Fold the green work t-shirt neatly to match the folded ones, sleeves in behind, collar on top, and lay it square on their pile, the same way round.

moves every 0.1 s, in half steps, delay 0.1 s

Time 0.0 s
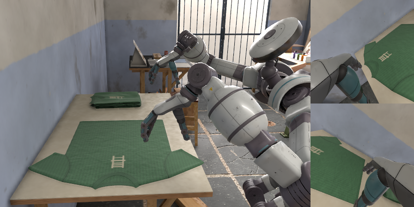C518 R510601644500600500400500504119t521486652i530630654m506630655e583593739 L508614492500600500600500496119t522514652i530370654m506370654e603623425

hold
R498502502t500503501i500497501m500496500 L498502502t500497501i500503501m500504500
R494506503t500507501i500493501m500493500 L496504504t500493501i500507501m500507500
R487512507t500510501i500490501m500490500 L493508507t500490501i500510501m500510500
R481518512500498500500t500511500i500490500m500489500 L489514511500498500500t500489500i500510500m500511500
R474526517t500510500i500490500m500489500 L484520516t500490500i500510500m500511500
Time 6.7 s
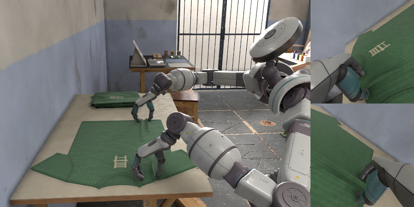C518 R480663662500600500400500492043t522524653i530588654m506588654e591618742 L491663510499600500600501508041t521476653i530414655m506414654e598647436

Rt500504500i500496500 Lt500495500i500507500m500505500
Rt500504500i500496500m500496501 Lt500495500i500507500m500505500
Rt500504500i500496500 Lt500495500i500507500m500505500
Rt500505500i500496500m500496500 Lt500494500i500508499m500505500
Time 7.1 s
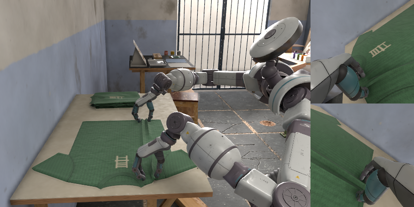C518 R480663662500600500400500492037t522527653i530585654m506585654e591618742 L491663510499600500600501508032t522472653i530419655m506419655e598647436

Ri500496500m500495500 L500508500t500494500i500508499m500505500
Rt500505500i500496500 Lt500494500i500507500m500505500
Rt500505500i500496500m500496500 L498506500t499494500i500506500m500505500
Rt500505500i500496500m500496500 Lt499493500i500506500m500505500
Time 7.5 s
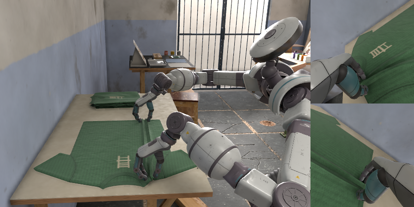C518 R480663662500600500400500492029t522531653i530580654m506580654e591618742 L492663510500600500600500508020t522467654i530427655m506426655e598647436

Rt500505500i500495500m500496500 L498508500t499493499i500508499m500505500
Rt500506500i500495500m500496500 L500508500t500493499i500507499m500505500
Rt500506500i500495500m500496500 Lt500493500i500507499m500505500
Rt500506500i500495500m500496501 Lt500494500i500506499m500505500
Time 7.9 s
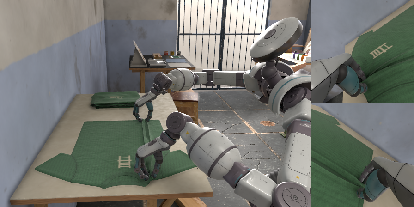C518 R480663662501600500400501492019t522536654i530574655m506575654e590618742 L491663510500600500600500508006t521460653i530434655m506432655e598647436

R498508500t500507500i500495500m500496501 Lt500494500m500506500
Rt500507499i500494500m500495500 Lt500496499m500502499
Rt500507500i500494500m500495500 Lt501483495i499511496m500505497
R500508500t499507500i500493500m500495500 Lt503472490i498518492m501509495
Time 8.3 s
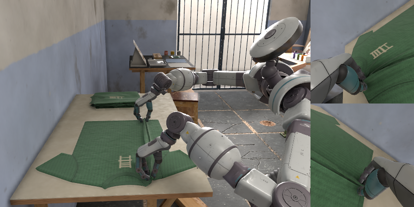C518 R480663662501600500400501492008t522541654i530569655m506569655e590618742 L491663510500600500600500508002t521459654i530437655m506435655e597647436

Rt499502499i500493499m500495500 Lt504464486i498523490m501512494
Ri500493499m500494500 Lt504465486
Rm500494499
Rt500513497i499492497m500498498
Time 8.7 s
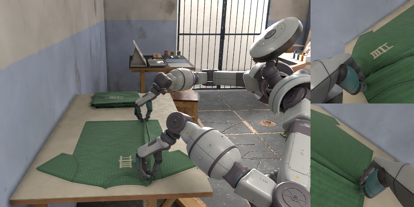C518 R480663662500600500400500492004t522541654i531565656m506565655e590618742 L491663509500600500600500508000t521458654i529438655m506436655e597647436

Rt502525493i498486494m500496496
Rt504536487i498480491m501493495
Rt504536486i499480490m501491495
Rt504536486i499479490
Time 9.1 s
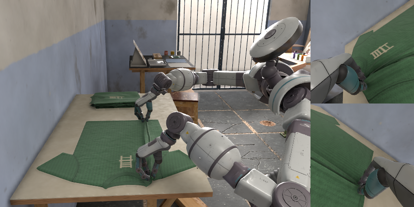C518 R480663662501600500400501492000t521543654i530563655m506564654e590618742 L491663509500600500600500507000t521458654i530438655m506436655e597647436

hold
hold
hold
hold
hold
hold
R498508502
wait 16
R498504502 L498504502
R498498502 L498498502
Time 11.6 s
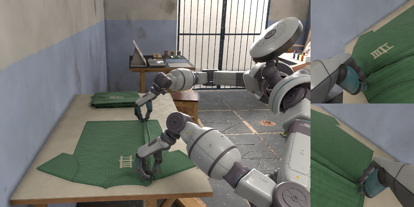C518 R480663662501600500400501492000t521544654i530564655m506564654e590618742 L491663509500600500600500507000t521458654i530438655m506436655e597647436

R498488502 L500488502
R500476500 L500474500
R502462500500502502500 L500462500
R502454500 L502454500
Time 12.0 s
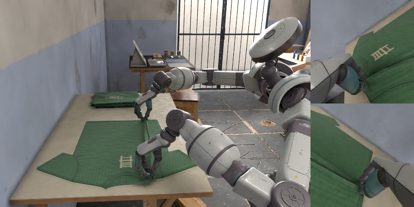C518 R480660662501600500400501492000t521544654i530564655m506564654e590618742 L491659510500600500600500508000t521458654i530438655m506436655e596646437

R500450502 L502450502
R500448502 L502448502
R500446502 L500448500498500498500
R502446500 L502448500
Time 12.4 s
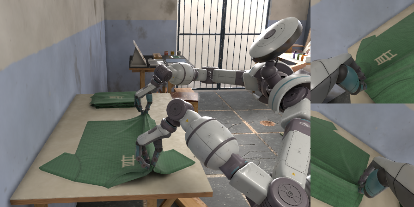C518 R480648662500600500400500493000t521544654i530564655m506564654e589614742 L492648510500600500600500508000t521458654i530438655m506436655e592643438

R504448500 L502446500
R504448500 L504448500
R504450500 L504450500
R504452500 L504452500
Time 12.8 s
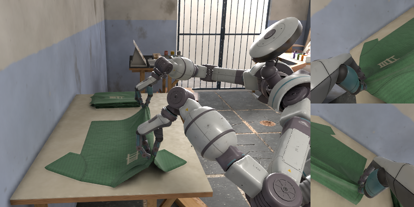C518 R481637662500600500400500493000t521544654i530564655m506564654e588610742 L492637510500600500600500507000t521458654i530438655m506436655e587640439

R504460500 L504460500
R502468500 L502468500
R502478500 L502480500
R502486500 L500486500
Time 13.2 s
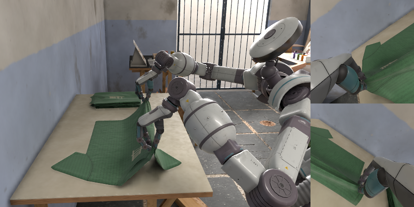C518 R481630662500600500400500493000t521544654i530564655m506564654e587608742 L493630510501600499600500507000t521458654i530438655m506436655e585638440

hold
R500498500
hold
hold
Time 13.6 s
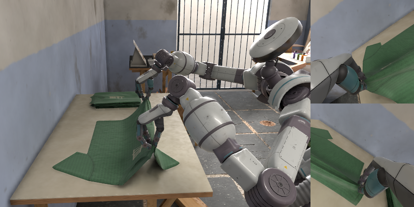C518 R481629662500600500400500493000t521544654i530564655m506564654e587608741 L493629510501600499600499507000t521458654i530438655m506436655e584637440

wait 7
R500496500 L502494498
R502490500 L502490498
R502482500 L502484500500500502500
R504478500e502486502 L504478500e496486496
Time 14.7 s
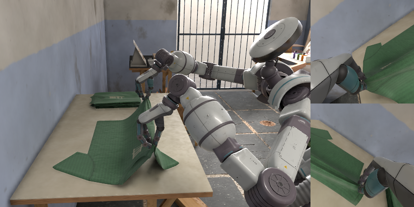C518 R482628662500600500400500493000t521544654i530564655m506564654e587607741 L493628510501600499600499507000t521458654i530438655m506436655e584637440

R504470500 L506470501
R506464501500498502500 L506464499
R508456499 L508456501e493470493
R510450501 L510450501500500502500e500450484
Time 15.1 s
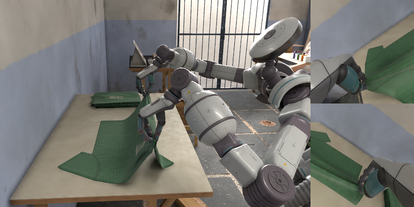C518 R483621662499600500400499492000t521544654i530564655m506564654e587604742 L494620510500600499600500507000t521458654i530438655m506436655e582632439

R514442501 L514440499e505432476
R516436502500500502500 L518436498502500502500e504436480
R518430502 L520430498502500502500e504436482
R520426502500500502500 L520426500e501440486
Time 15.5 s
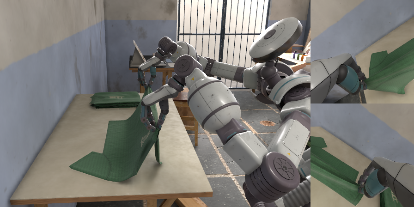C518 R485609662498600500400498492000t521544654i530564655m506564654e587601741 L497609510498600500600502508000t521458654i530438655m506436655e582622436

R522424502 L522422500500500502500e501436488
R524424501500500502500 L524422501502500502500e501440492
R526424503500500502500 L526424501502500504500e507440491
R528424503500500502500 L528426501e507442493
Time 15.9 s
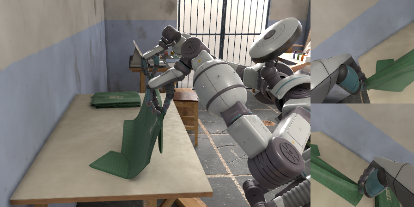C518 R491592663496600499400496492000t521544654i530564655m506564654e586593741 L503592510496600500600504507000t521458654i530438655m506437654e582606434

R532426503500500502500 L532426501500500504500e511440491
R534428504500500504500 L534426504e513436491
R536426504500500504500 L538426504500500504500e515436494
R538426504500500504500 L540426502500500504500e515440496
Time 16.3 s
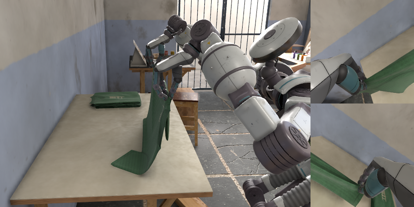C518 R497578663494600499401494492000t521544654i530564655m506564654e587589741 L509578511494600500600506507000t521458654i530438655m506437654e584596432

R542428502e504480502 L542428502500500504500e517446496
R542430504502500502500e506470499 L542430502e517448496
R542434504502500502500 L542432502500502504500e523444496
R544432505500500504500 L544432503e524444497
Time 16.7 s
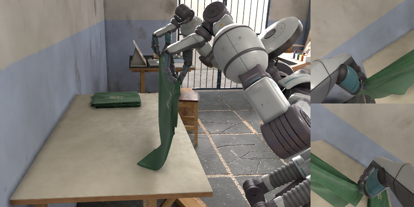C518 R505564664491600499401491492000t521544654i530564655m506564654e588583741 L517564511491600499599509507000t521458654i530438655m506437654e587584431

R546432503500500504500 L546432505502500504500e518452500
R548436505500500504500 L546436505502500504500e508462505
R544442505500500504500 L544442503499500506500
R542448504500500504500 L542448502
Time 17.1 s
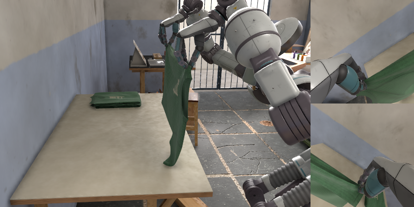C518 R516549665487599499401487492000t521544654i530564655m506564654e591575741 L528549512487599499599513507000t521457654i530438655m506437654e591573432

R540454504500500504500 L540456502500500504500
R536460504500500504500 L538458502500500504500
R532466503500500504500 L534466502
R528472501 L528470503500500502500
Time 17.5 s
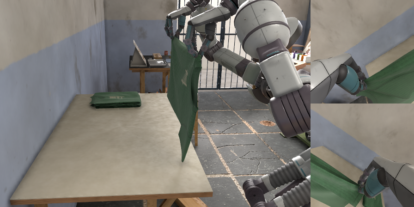C518 R523540665484599498402484492000t520544654i530564655m506564654e592572741 L536540512484599499598516507000t521457654i530438655m506437654e591568433

R522478502 L520478502500500502500
R516482502500500502500 L516484502500500502500e508486501
R512488501 L512488501e512484499
R510490501 L510490501
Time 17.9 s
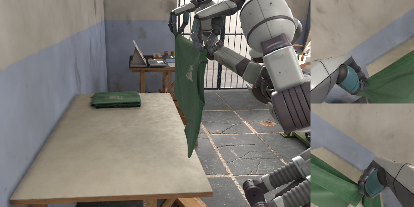C518 R527537666483599498402483492000t520544654i530564655m506564654e593570741 L539537513483598499598517507000t521457654i530438655m506437654e592566433

hold
hold
hold
hold
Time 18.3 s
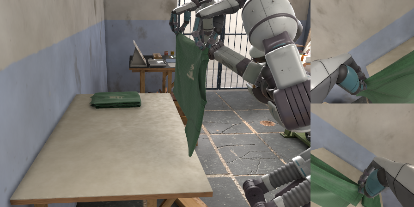C518 R528536666483599498402483492000t520544654i530564655m506564654e593570741 L540536513483599499598517507000t521457654i530438655m506437654e593565433

hold
hold
hold
hold
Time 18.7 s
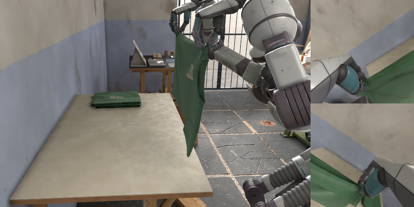C518 R528536666483599498402483492000t520544654i530564655m506564654e593570741 L540536513483598499598517507000t521457654i530438655m506437654e593565433

hold
hold
hold
hold
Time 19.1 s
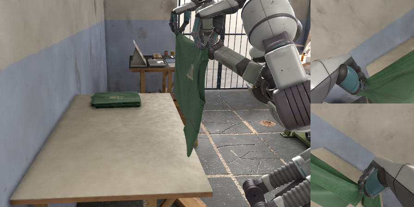C518 R528536666483599498402483492000t520544654i530564655m506564654e593570741 L540536513483599499598517507000t521457654i530438655m506437654e593565433

hold
hold
hold
hold
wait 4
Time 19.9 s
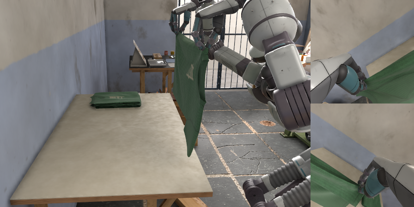C518 R528536666483599498402483492000t520544654i530564655m506564654e593570741 L540536513483599499598517507000t521457654i530438655m506437654e593565433

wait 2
R498502500 L496502500
R492504499 L492504499
R486508499 L486508499
R482510498 L482510498
R476514497502500498500 L476514497
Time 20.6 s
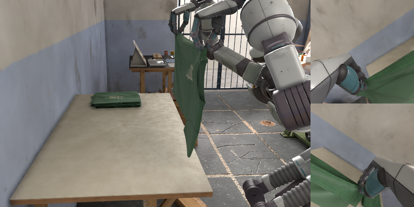C518 R526537666483599498402483492000t520544654i530564655m506564654e592571741 L538537513483598499598517507000t521457654i530438655m506437654e592566433

R470516497 L472516497500500498500
R464522496 L464520496
R460526498500502498500 L458524498500500498500
R454532497 L452530497498500498500
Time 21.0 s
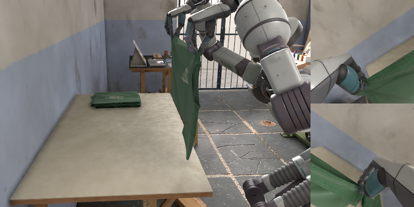C518 R519541665484599499402484492000t520544654i530564655m506564654e590572740 L531541512484599499598516507000t521457654i530438655m506437654e591569433

R448534495500500498500 L448534497498500498500
R444540494500500498500 L444538496500500498500e496516498
R442544496500500498500 L442544494500500498500
R444548496500500498500 L444546494500500498500
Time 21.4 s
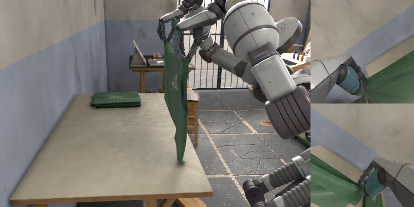C518 R508548664486599499401486493000t520544654i530564655m506564654e586576738 L520548512486599499599514507000t521457654i530438655m506437654e589572433

R444548496 L444550496
R444550496e490518497 L444550496
R446552496500500498500 L444552494500500500500
R448552497 L446552494500500498500
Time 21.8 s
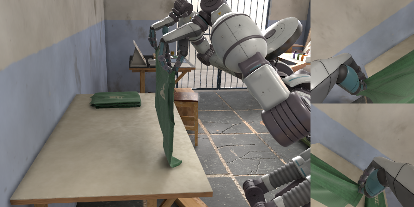C518 R497559663488599499401488493000t520544654i530564655m506564654e583580737 L509558511488599499599512507000t521457654i530438655m506437654e587577433

R446554496500500498500 L446554494
R446556498 L446556496
R448554497 L446556494500500500500e496518500
R448554497500500500500 L448554495500500498500
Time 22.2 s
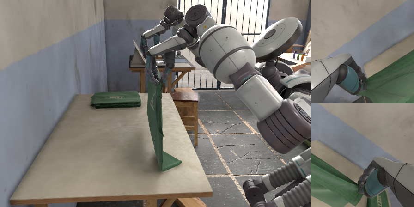C518 R487569663490599499401490493000t520544654i530564655m506564654e580584736 L499568510489599499599511507000t521457654i530438655m506437654e585581433

R448554497500500498500 L450554495
R446554496 L448556495
R446556496 L446556494500500500500
R446554496500500500500 L446552494500500498500
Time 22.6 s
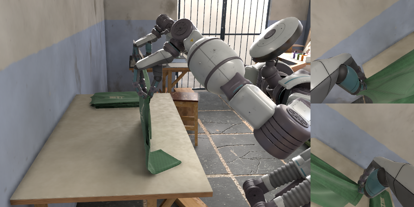C518 R474581662491600499401491493000t520544654i530564655m506564654e575590733 L486581509491600499599509507000t521457654i530438655m506437654e582587434

R448552497500500498500 L446552496e485512508
R446552496 L446554496500500498500
R446552496 L446552494
R446554496502500498500 L446552494
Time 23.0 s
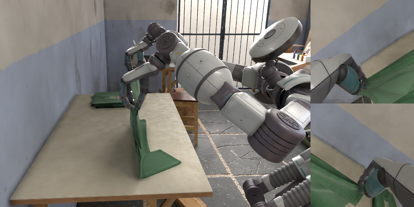C518 R463593661492600499401492493000t520544654i530564655m506564654e570594729 L475592508493600499599507507000t521458654i530438655m506437654e579590436

R446552496 L446554494500500500500
R446552494 L447552492
R446554496500500500500 L446554494500500498500
R446552498 L446552496e480512514
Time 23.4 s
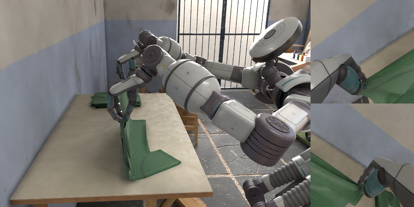C518 R452604660494600500400494493000t520544654i530564655m506564654e565598724 L464603507494600499600506507000t521458654i530438655m506437654e574594439

R446554496500500498500 L446554496
R446552496 L446550494500500500500
R446550496500500500500 L446552494
R446552496500500500500 L446552494500500500500
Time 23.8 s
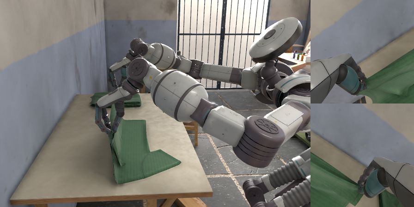C518 R440615660496600500400496493000t520544654i530564655m506564654e560602718 L452614506496600500600504507000t521458654i530438655m506437654e569597443

R446552496 L444552496500500500500
R444550496500500500500 L444550494500500498500
R444550498 L444550494e473512525
R444550496500500500500 L444550494e471508527
